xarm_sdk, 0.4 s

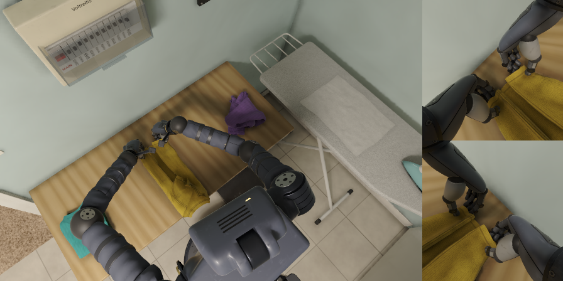R 633 -75 17, -9 11 -99, 94 33 -4, 19, tips 15 30 125, 21 63 125, 4 65 125, -13 62 122, -28 65 109. L 633 32 16, -9 -11 -99, -94 35 5, 21, tips 14 -29 124, 21 -65 125, 4 -65 125, -12 -61 122, -28 -67 110. Base. Camera 83 70 1266, 30 -24 -92, -63 -78 0
right.set_servo_cartesian([633.2, -75.1, 16.8, -177.4, -7.9, 109.2])
right.set_gripper_position(168)
right.move_thumb(14.7, 29.8, 124.6)
right.move_index(20.7, 62.6, 125.4)
right.move_middle(4.1, 65.0, 125.3)
right.move_ring(-12.6, 61.9, 121.9)
right.move_little(-28.1, 65.4, 109.2)
left.set_servo_cartesian([633.5, 32.4, 16.3, 177.1, -7.7, -110.0])
left.set_gripper_position(187)
left.move_thumb(14.1, -28.9, 124.0)
left.move_index(20.6, -65.5, 125.2)
left.move_middle(4.2, -64.6, 124.7)
left.move_ring(-12.3, -60.6, 122.0)
left.move_little(-27.6, -67.4, 109.6)
base.move(0.0, 0.0, 0.0)

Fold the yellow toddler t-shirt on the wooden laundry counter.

right.set_servo_cartesian([625.8, -75.5, 12.4, -177.0, -7.9, 109.1])
right.set_gripper_position(34)
right.move_thumb(15.1, 37.9, 124.5)
right.move_index(20.7, 54.2, 125.5)
right.move_middle(4.1, 56.6, 125.1)
right.move_ring(-12.6, 52.3, 121.9)
right.move_little(-27.6, 57.3, 109.2)
left.set_servo_cartesian([625.9, 33.1, 11.9, 176.8, -7.9, -110.0])
left.set_gripper_position(91)
left.move_thumb(15.0, -32.9, 124.4)
left.move_index(20.6, -58.1, 125.3)
left.move_middle(4.3, -58.1, 125.6)
left.move_ring(-12.4, -50.9, 121.6)
left.move_little(-27.7, -57.8, 109.6)
